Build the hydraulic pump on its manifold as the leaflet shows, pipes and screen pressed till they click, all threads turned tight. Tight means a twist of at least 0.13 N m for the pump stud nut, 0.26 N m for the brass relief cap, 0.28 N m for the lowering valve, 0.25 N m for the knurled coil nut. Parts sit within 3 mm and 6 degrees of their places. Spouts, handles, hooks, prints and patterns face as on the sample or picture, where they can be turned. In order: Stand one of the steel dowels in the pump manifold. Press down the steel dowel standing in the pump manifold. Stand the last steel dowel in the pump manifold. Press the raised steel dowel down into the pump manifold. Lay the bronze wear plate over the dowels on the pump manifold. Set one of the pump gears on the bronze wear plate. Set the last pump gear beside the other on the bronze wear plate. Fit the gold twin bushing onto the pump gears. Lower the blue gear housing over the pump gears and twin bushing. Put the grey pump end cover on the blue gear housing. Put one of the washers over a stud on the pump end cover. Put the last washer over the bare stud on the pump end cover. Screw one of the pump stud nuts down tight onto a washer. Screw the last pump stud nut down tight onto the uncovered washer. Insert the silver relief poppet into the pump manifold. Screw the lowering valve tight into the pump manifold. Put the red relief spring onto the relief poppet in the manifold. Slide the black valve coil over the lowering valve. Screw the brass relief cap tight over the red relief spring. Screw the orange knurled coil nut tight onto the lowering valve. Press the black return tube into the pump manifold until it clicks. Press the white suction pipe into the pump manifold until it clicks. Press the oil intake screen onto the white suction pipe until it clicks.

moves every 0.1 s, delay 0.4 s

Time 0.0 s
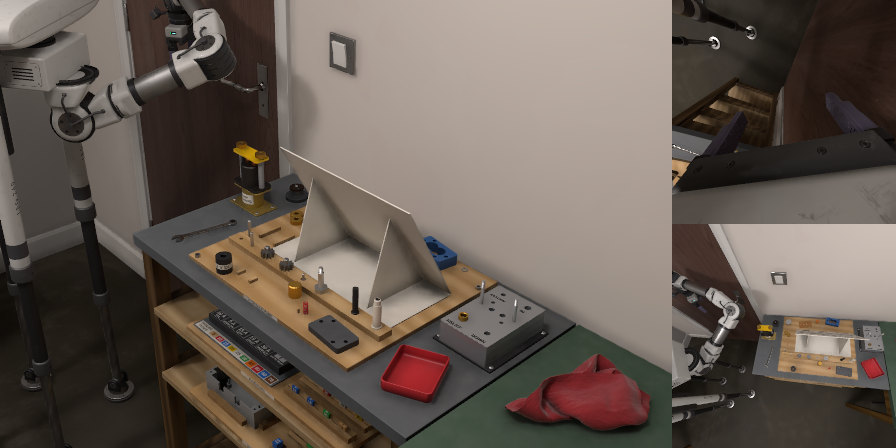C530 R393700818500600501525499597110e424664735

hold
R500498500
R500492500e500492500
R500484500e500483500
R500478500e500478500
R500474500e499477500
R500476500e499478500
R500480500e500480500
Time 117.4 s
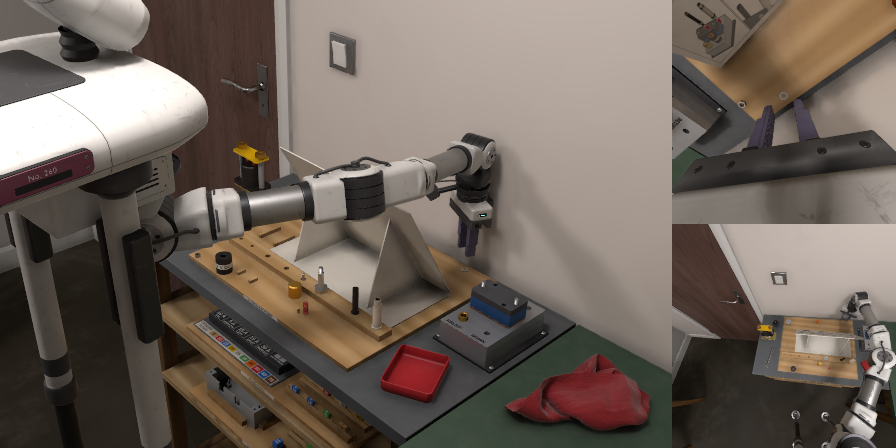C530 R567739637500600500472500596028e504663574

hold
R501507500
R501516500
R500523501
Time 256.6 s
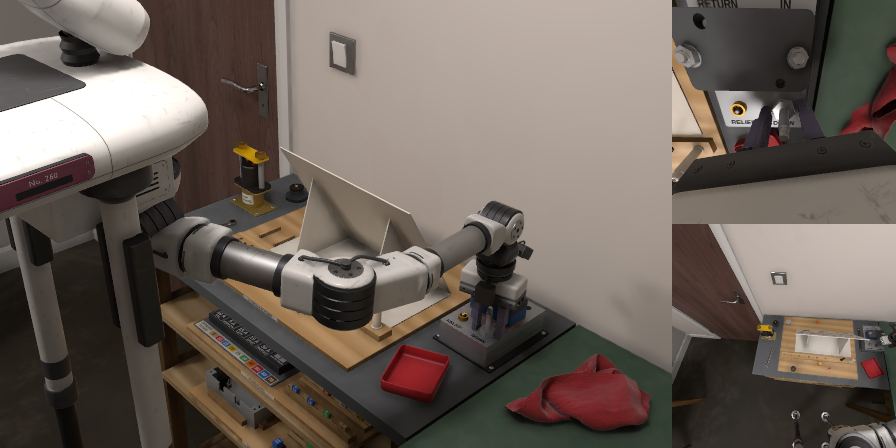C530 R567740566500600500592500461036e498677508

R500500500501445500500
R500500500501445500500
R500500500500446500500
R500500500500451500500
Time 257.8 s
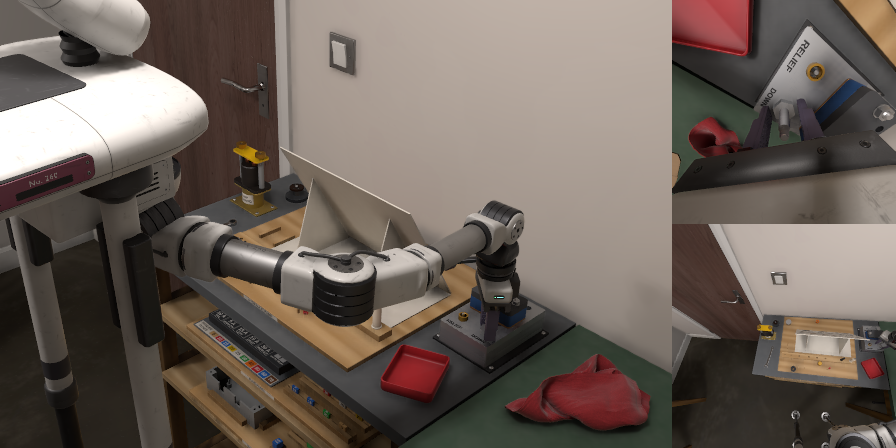C530 R567740566500600500501500600036e498675508

hold
R500500500500509500500
R500500500500520500500
R500500500500535500500e500503500
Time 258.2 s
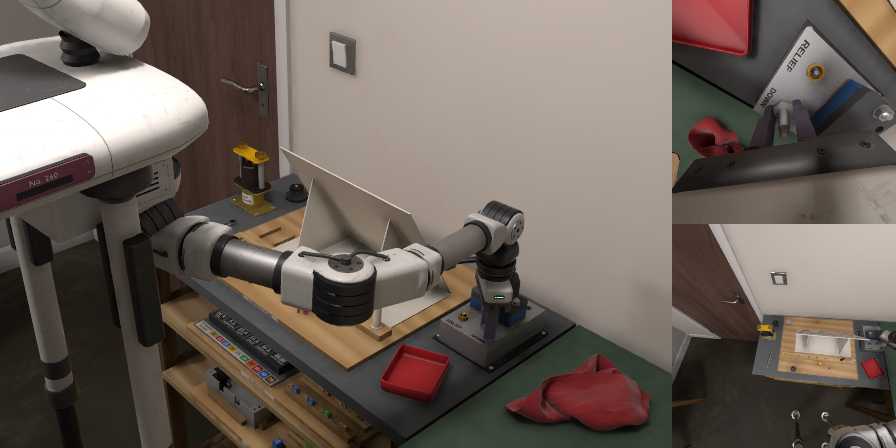C530 R567740566500600500501500600025e498675508

R500500500500548500500
R500500500500553500500
R500500500500554500500
R500500500500554500500
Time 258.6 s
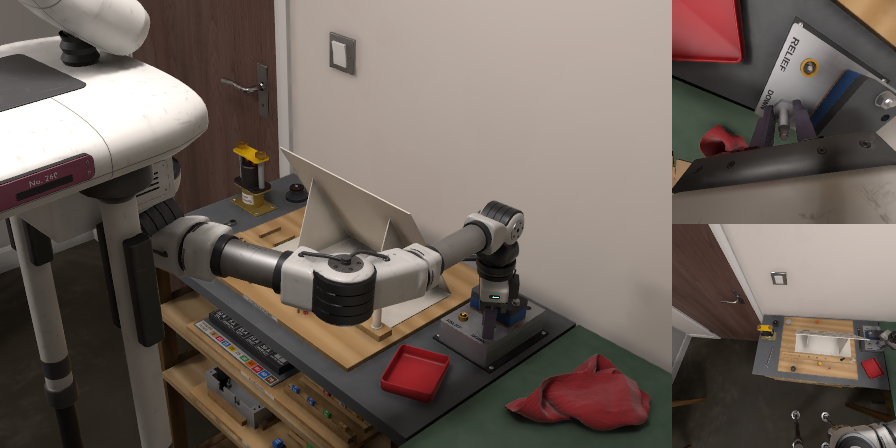C530 R567740566500600500531500595025e498676508

R500500500500554501500e500504501
R500500500500554501500
R500500500500554501500
R500500500500554501500
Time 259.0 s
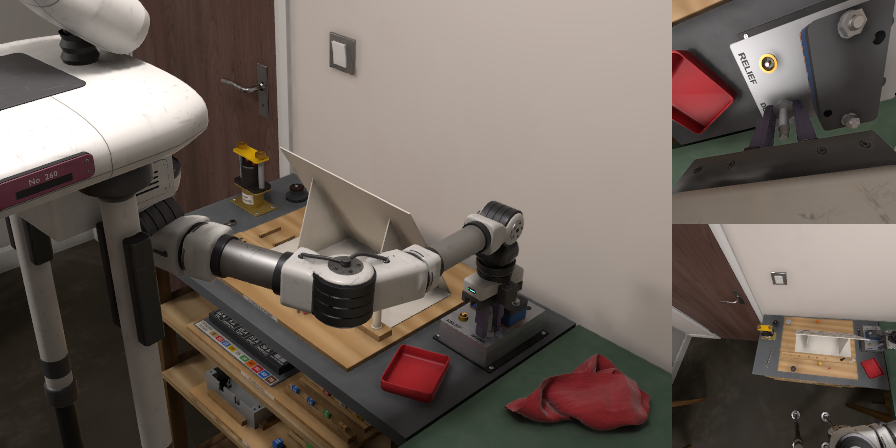C530 R567740566500600500590500544025e498676508

R500500500500554501500
R500500500500554501500
R500500500500554501500
R500500500500554501500
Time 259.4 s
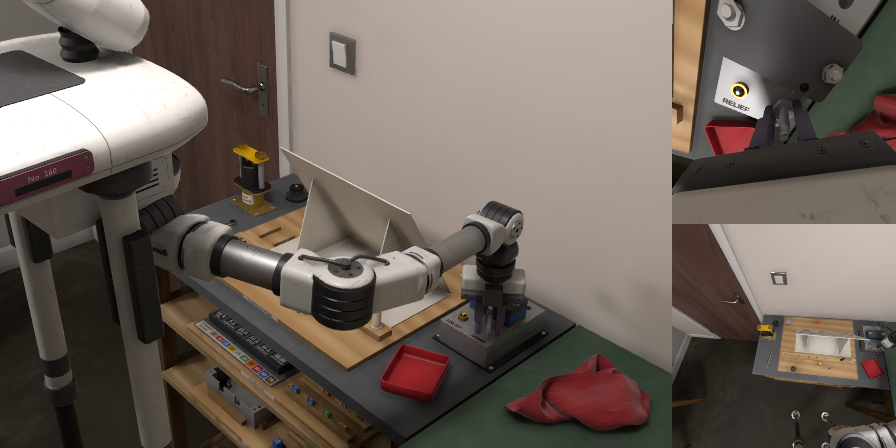C530 R567740566500600500593500464025e498677508

R500500500500554501500e500506501
R500500500500555501500
R500500500500555501500
R500500500500554500500
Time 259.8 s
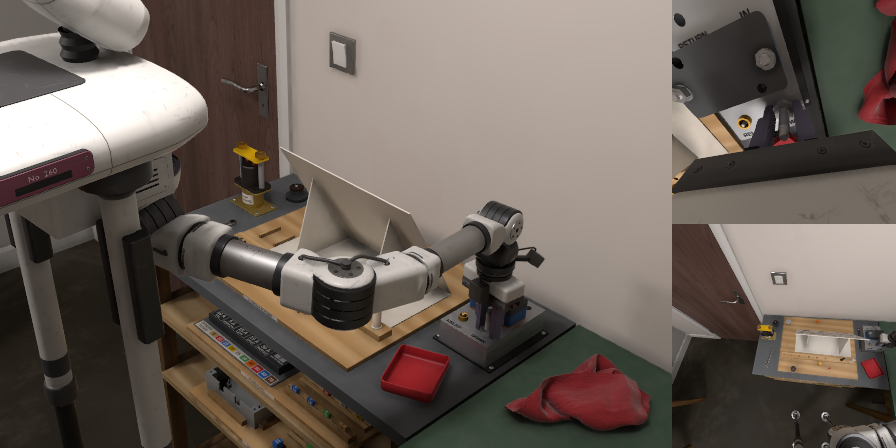C530 R567740566500600500538500408025e498677508

R500500500500554500500
R500500500500554500500
R500500500500554500500
R500500500500554500500
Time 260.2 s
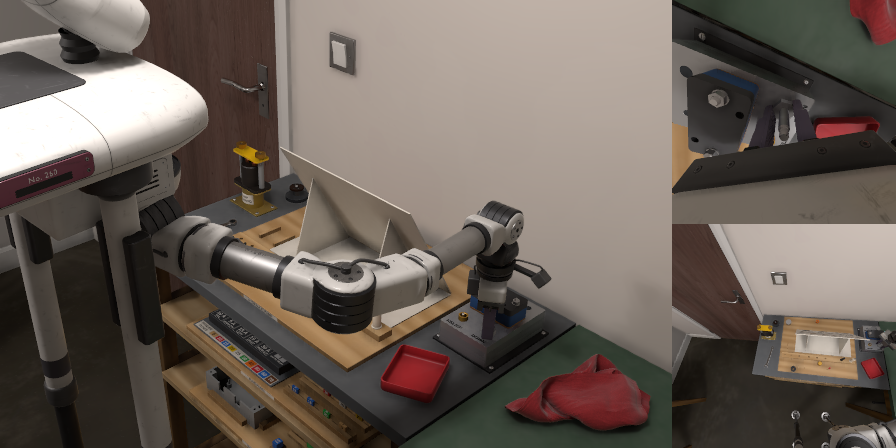C530 R567740566500600500458500409025e498679508

R500500500500554500500
R500500500500554500500
R500500500500552500500e499507500
R500500500500541500500
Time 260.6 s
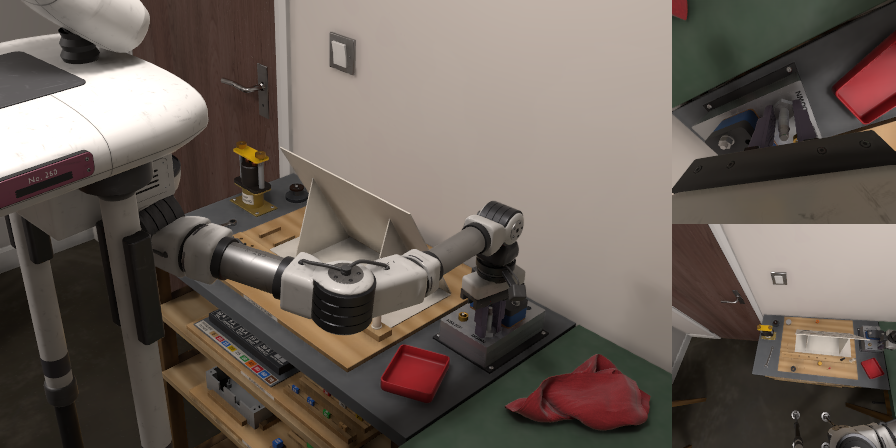C530 R567740566500600500405500468025e498679508

R500500500500527500511
R500500500500513500500
hold
hold
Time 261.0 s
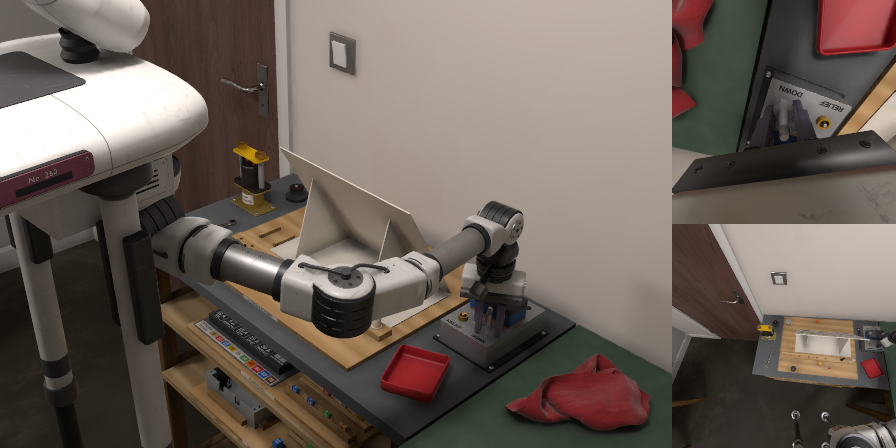C530 R567741566500600500408500540025e498681508

R500500500500496500500
R500500500500482500500
R500500500500466500500
R500500500500454500500
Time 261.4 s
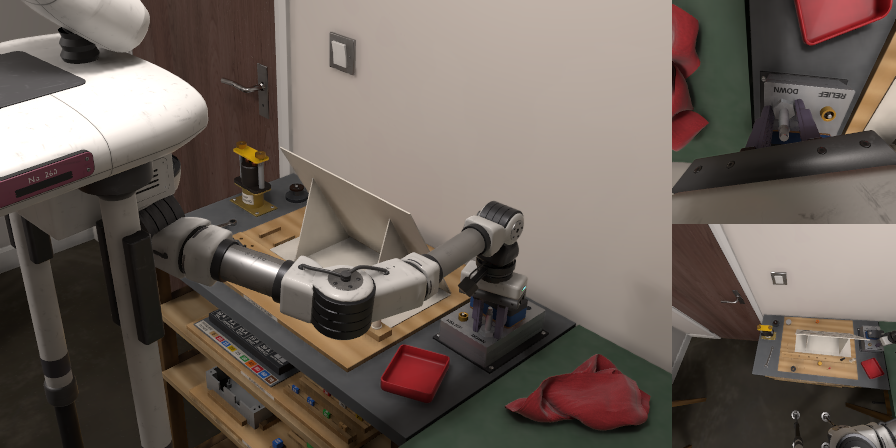C530 R567741566500600500414500551036e498681508

R500500500501447500500
R500500500501445500500
R500500500500445500500
R500500500500445500500
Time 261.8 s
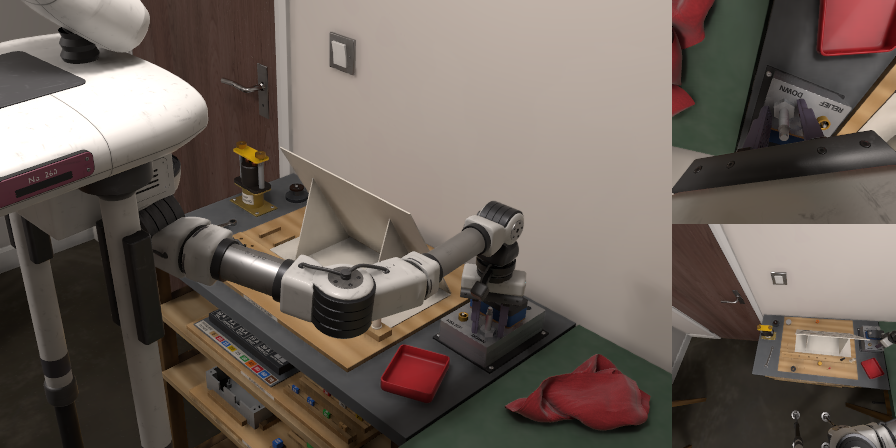C530 R567740566500600500400500507036e498680508

R500500500500445500500
R500500500500445499500
R500500500500445499500
R500500500500445500500
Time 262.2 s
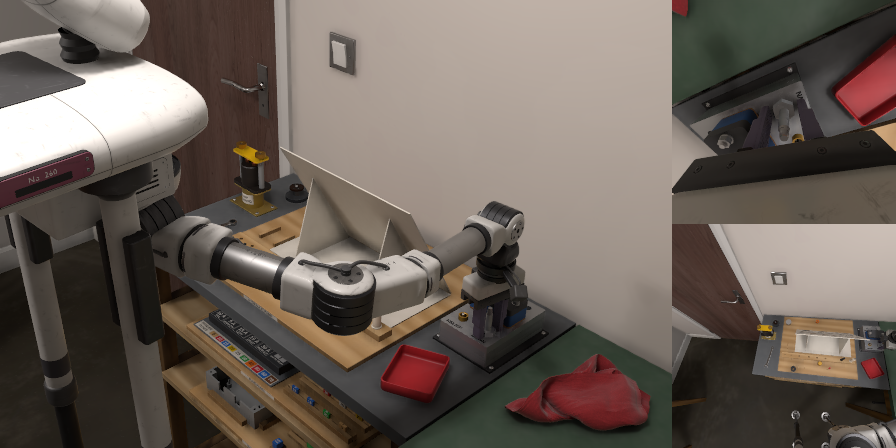C530 R567740566499600500428500431036e498679508

R500500500500445500500
R500500500500445500500
R500500500500445500500e500502500
R500500500500445500500
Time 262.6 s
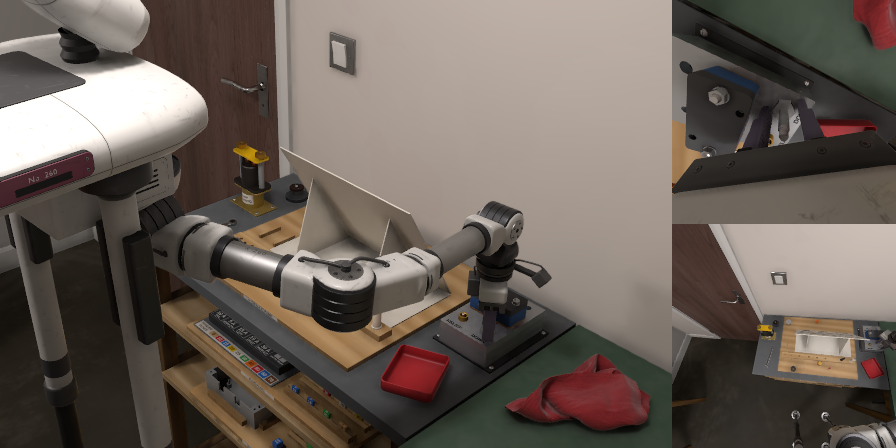C530 R567740566500600500502500400036e498678508

R500500500500445500500
R500499500500445500500
R500500500500445500500
R500500500501444500500
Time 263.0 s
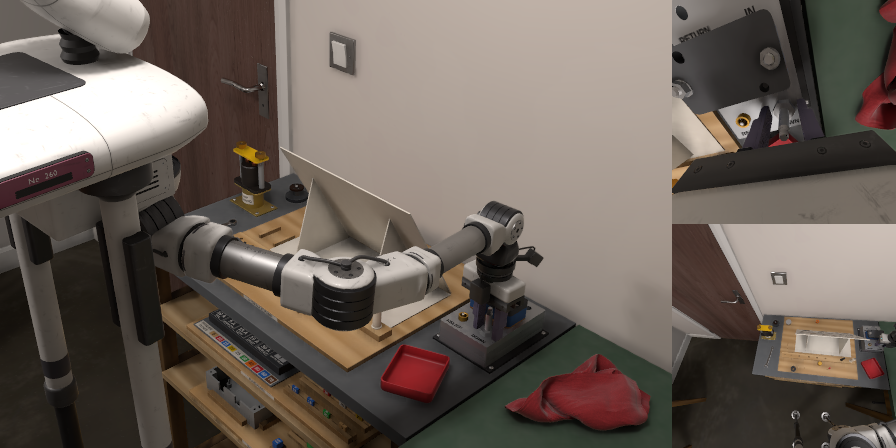C530 R567741566500600500575500434036e498678508

R500500500501444500500
R500500500500445500500
R500500500500445500500
R500500500500445500500
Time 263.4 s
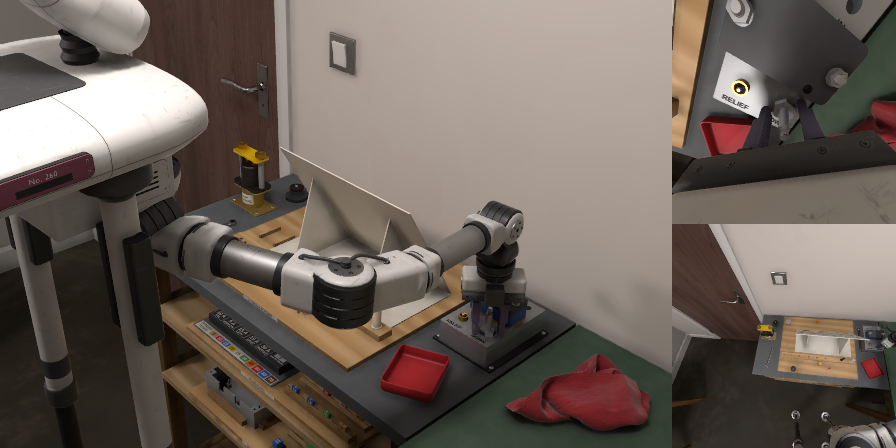C530 R567740566500600500599500512036e498677508

R500500500500446500500
R500500500500451500500
R500500500500458500464
R500500500500475500500
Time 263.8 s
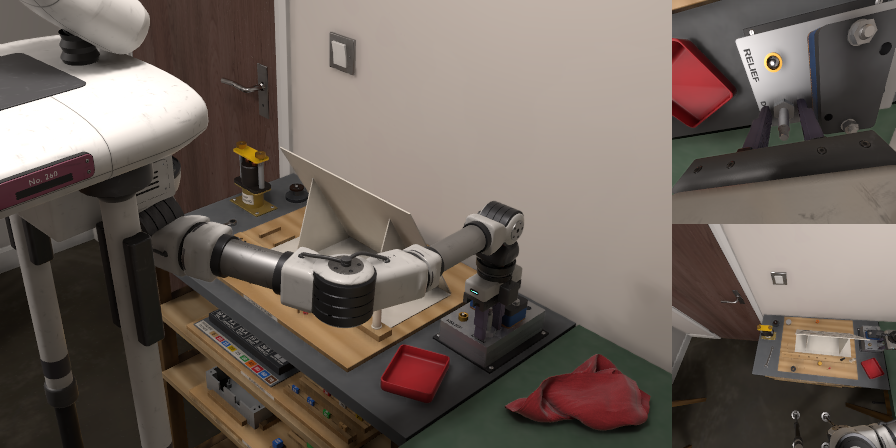C530 R567740566500600500558500582036e498676508

R500500500500491500500
hold
hold
hold
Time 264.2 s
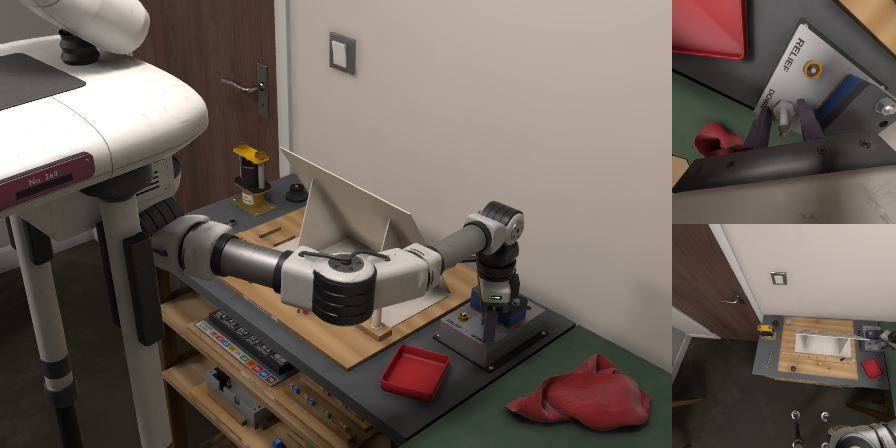C530 R567740566500600500502500600036e498675508

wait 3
R500500500500512500500
R500500500500524500500
R500500500500529500500e499504499
R500500500500529500500
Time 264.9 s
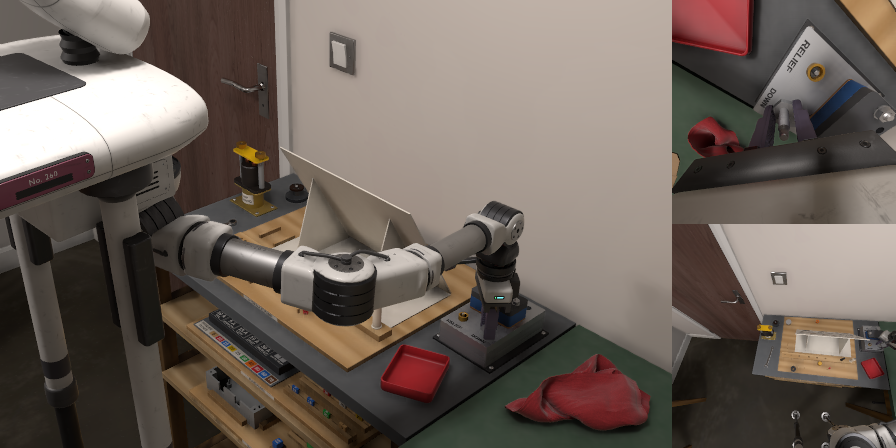C530 R567740566500600500501500600025e498675508

R500500500500529500500
R500500500500529500500
R500500500500528500500
R500500500500528500500
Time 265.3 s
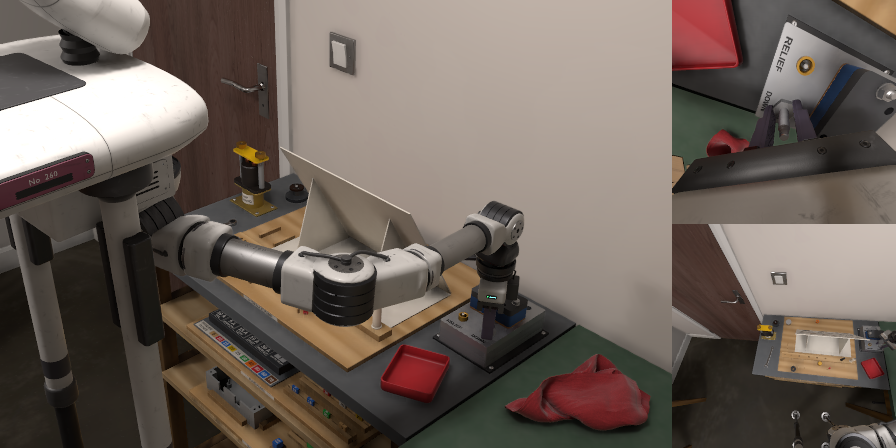C530 R567740566500600500535500594025e498676508

R500500500500529500500
R500500500500529500500
R500500500500529500500
R500500500500529500500
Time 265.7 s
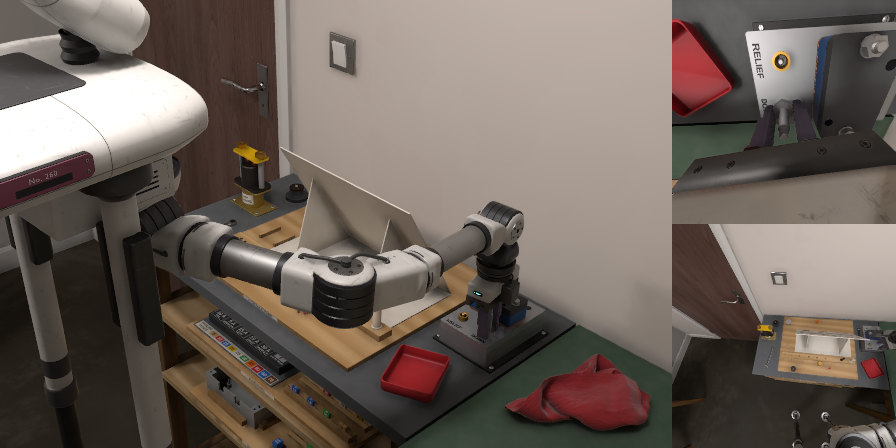C530 R567740566500600500571500571025e498676508

R500500500500529500500
R500500500500528500500
R500500500500521500500
R500500500500514500500
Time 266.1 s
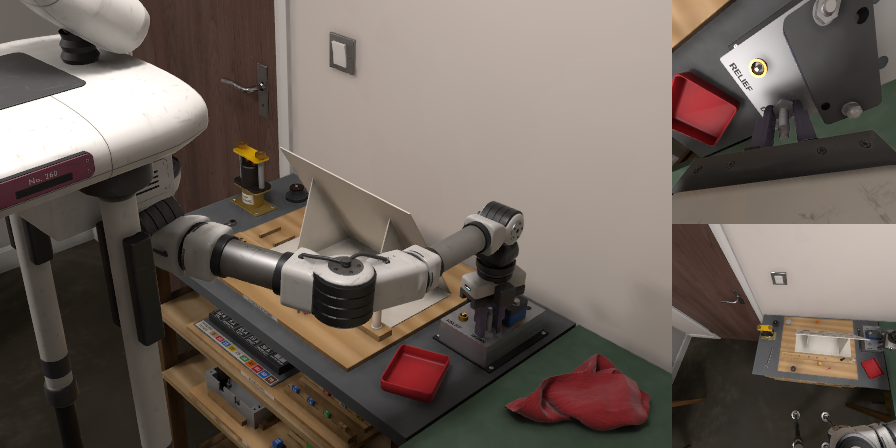C530 R567740566500600500594500534025e498676508

R500500500500495500500
hold
hold
hold
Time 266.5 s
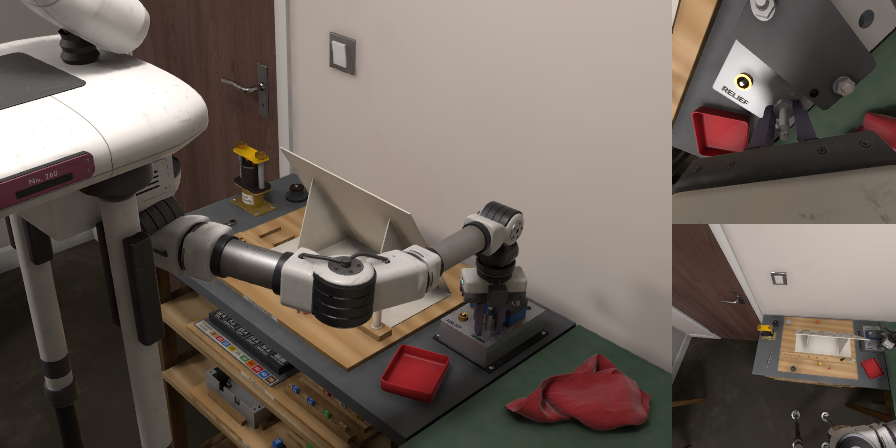C530 R567740566500600500600500502025e498676508

hold
R500500500500503500500
R500500500500506500500
R500500500500506500500
hold
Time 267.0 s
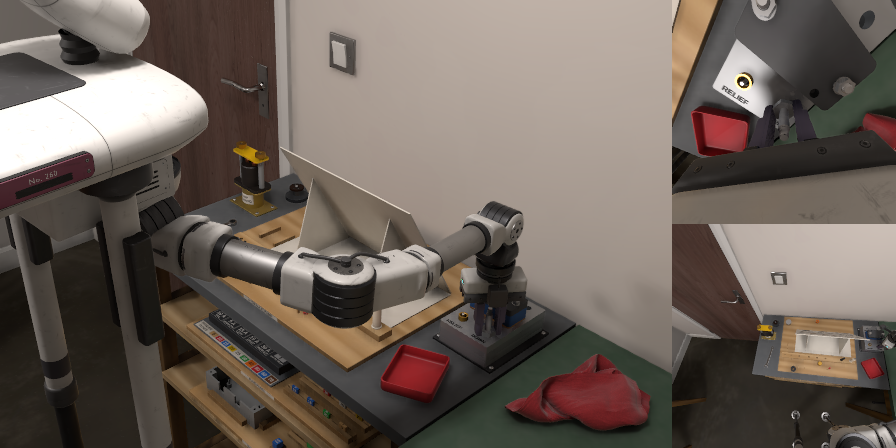C530 R567740566500600500600500506025e498676508

hold
R500500500500503500511
hold
hold
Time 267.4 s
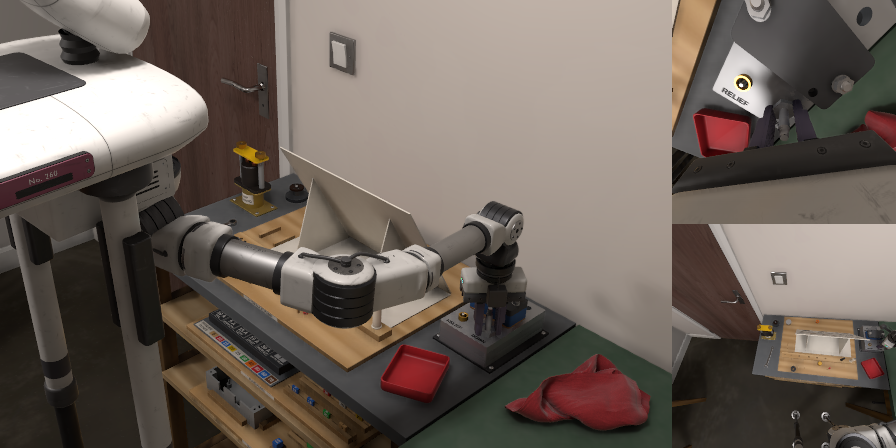C530 R567740566500600500600500502025e498676508

hold
hold
hold
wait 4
R500492500
